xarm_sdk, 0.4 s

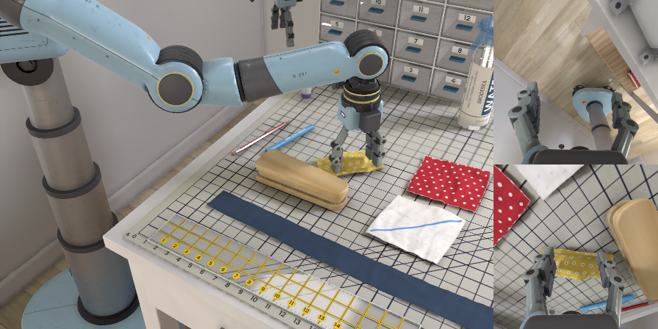R 603 -345 26, 0 0 -100, -99 -14 0, 67. L 615 241 30, 0 0 -100, 0 -100 0, 104. Camera 265 -1106 665, 13 78 -61, 98 -20 -4
right.set_servo_cartesian([603.2, -345.2, 26.4, -179.8, -0.2, -81.7])
right.set_gripper_position(548)
left.set_servo_cartesian([615.1, 241.2, 30.3, -180.0, 0.1, 0.0])
left.set_gripper_position(850)

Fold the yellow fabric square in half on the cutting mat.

right.set_servo_cartesian([603.6, -346.8, 17.7, -179.8, -0.2, -89.0])
left.set_servo_cartesian([615.1, 241.3, 30.3, -180.0, 0.0, 0.0])
